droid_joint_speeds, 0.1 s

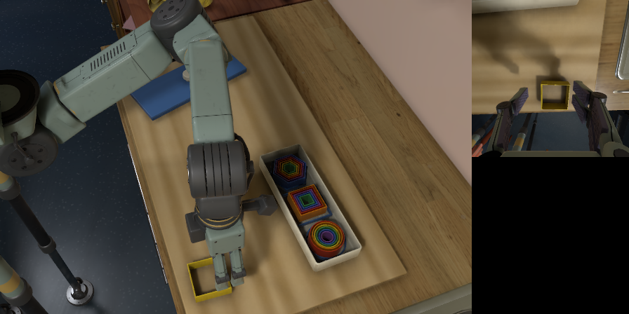R joints -9 112 74 108 64 98 -102, 503 -331 985, 1 0 -100, -4 -100 0, 78. Torso joints 605. Base. Camera 402 -672 1727, 21 56 -80, 94 -34 1

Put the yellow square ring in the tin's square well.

[0.10, -0.01, 0.05, 0.03, -0.03, -0.04, -0.03, 0.35, -0.001, 0.000, 0.000, 0.00]
